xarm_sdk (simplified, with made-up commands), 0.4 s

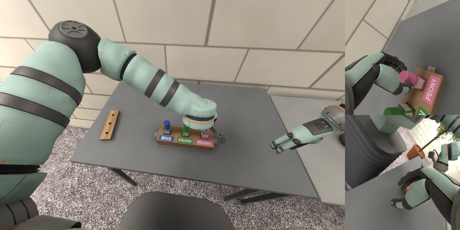R 327 -289 172, 0 1 -100, -25 97 1, 34, tips 12 16 105, 20 62 105, 5 63 105. L 416 -82 104, -1 0 -100, -88 48 1, 32, tips 13 -17 104, 20 -62 105, 6 -62 105. Base. Head 8 45. Camera 131 10 525, 61 10 -78, 14 -99 -2
right.set_servo_cartesian([327.5, -289.4, 172.1, 179.7, 0.3, -165.6])
right.set_gripper_position(361)
right.move_thumb(12.3, 15.7, 104.5)
right.move_index(20.0, 62.4, 105.4)
right.move_middle(5.5, 62.8, 105.2)
left.set_servo_cartesian([416.4, -82.2, 104.1, 179.7, -0.1, -118.8])
left.set_gripper_position(339)
left.move_thumb(12.5, -17.0, 104.0)
left.move_index(20.0, -61.7, 104.8)
left.move_middle(5.6, -61.7, 104.8)
base.move(0.0, 0.0, 0.0)
head.move(7.9, 45.1)

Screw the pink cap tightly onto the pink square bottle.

right.set_servo_cartesian([327.5, -290.1, 171.8, 179.7, 0.3, -165.6])
right.move_thumb(12.4, 15.8, 104.6)
right.move_middle(5.4, 62.5, 105.1)
left.set_servo_cartesian([417.0, -83.1, 104.3, 180.3, 0.3, -68.4])
left.set_gripper_position(344)
left.move_thumb(12.8, -16.6, 104.1)
left.move_index(20.0, -61.9, 104.8)
left.move_middle(5.6, -62.0, 105.6)
